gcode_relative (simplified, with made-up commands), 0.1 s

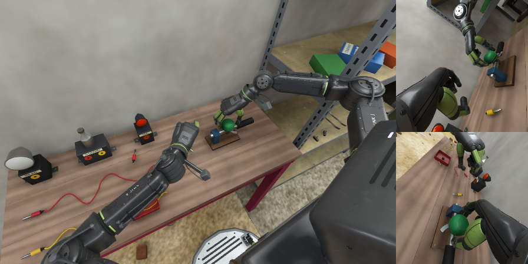R 499 -184 100, -1 -1 -100, 35 94 -1, 63, tips 15 8 124, 24 86 125, 6 86 125, -10 41 66, -21 39 60. L 501 3 140, 56 -26 -79, -42 73 -54, 16, tips 17 -26 106, 17 -68 108, 6 -44 74, -10 -40 66, -22 -39 59. Base. Camera 108 217 737, 51 -33 -79, -51 -86 2

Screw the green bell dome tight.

T1 G91 G1 X0.4 Y-0.2 Z-0.7 A0.4 B0.1 C11.4 S62.9
T2 G91 G1 X0.0 Y0.0 Z0.0 A0.0 B0.0 C0.0 S15.9
